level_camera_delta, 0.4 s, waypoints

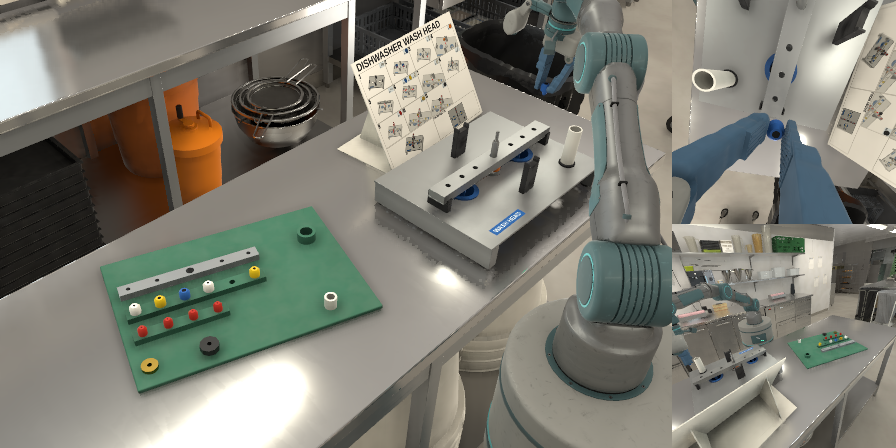R 504 813 1502, -7 99 7, -69 -10 72, 20. Base. Camera 1041, 0 64 77, 100 -1 0

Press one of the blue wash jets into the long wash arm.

R501546500500500500480
